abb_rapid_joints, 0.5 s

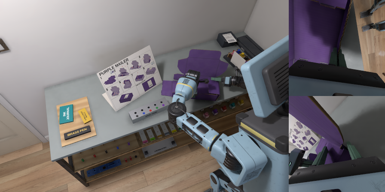R joints 59 24 -33 102 32 -45 43, 640 -92 72, 75 52 -40, 25 -79 -57, 62. L joints 110 24 -86 76 89 -82 -70, 585 106 42, -6 -16 -98, -86 50 -3, 2. Torso joints 356. Base. Camera -79 693 1184, 56 -19 -81, -37 -93 -4
T_ROB_R: MoveAbsJ [58.7,23.6,-33.3,102.3,32.0,-45.1,42.7], vmax, fine, tool0;
T_ROB_R: g_MoveTo 61.6;
T_ROB_L: MoveAbsJ [109.8,24.1,-86.4,75.6,89.3,-81.6,-69.7], vmax, fine, tool0;
T_ROB_L: g_MoveTo 2.5;
Set_torso [355.9];
Set_base [0.0,0.0,0.0];

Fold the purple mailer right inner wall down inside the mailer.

T_ROB_R: MoveAbsJ [64.1,24.8,-40.0,101.7,27.5,-52.2,35.8], vmax, fine, tool0;
T_ROB_R: g_MoveTo 60.0;
T_ROB_L: MoveAbsJ [109.5,23.7,-86.6,75.2,89.2,-81.5,-70.3], vmax, fine, tool0;
T_ROB_L: g_MoveTo 0.0;
Set_base [-0.1,0.2,0.0];
